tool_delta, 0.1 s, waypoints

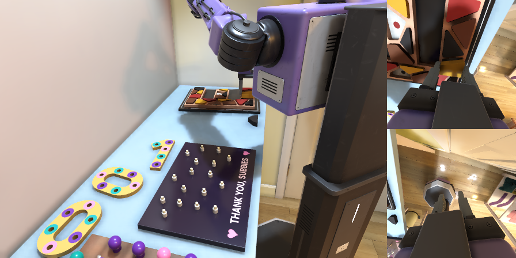R 558 330 1091, 0 100 0, 99 0 16, 33. L 230 413 1068, -1 100 0, 98 1 -20, 53. Base. Camera 473, -3 49 87, 100 6 0

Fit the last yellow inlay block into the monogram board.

R500500500501500500500 L499500502500500500490 B500500499
